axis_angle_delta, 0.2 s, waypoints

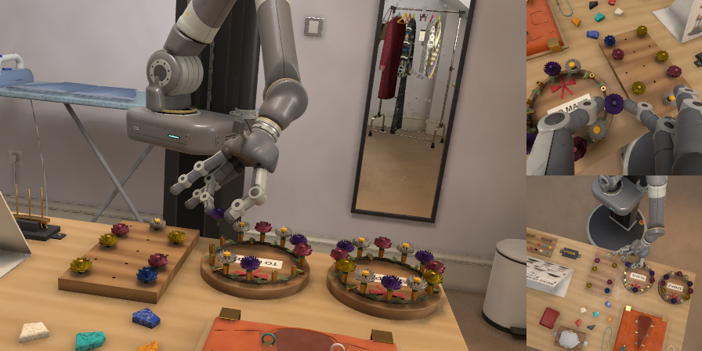R 357 375 100, 66 -8 -74, -9 -100 2, 29, tips 0 -28 176, 30 101 174, 0 25 178, -30 99 175. Camera 1175 916 453, -84 -47 -28, -50 86 8

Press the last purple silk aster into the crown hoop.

position: 0.1 1.2 -0.8; rotation: 0.88 -0.01 0.47 0.4; gripper: 1.4; thumb: 0.0 1.1 -0.3; index: 0.0 -0.1 0.0; middle: 0.0 -1.7 -0.5; ring: 0.0 0.0 0.0
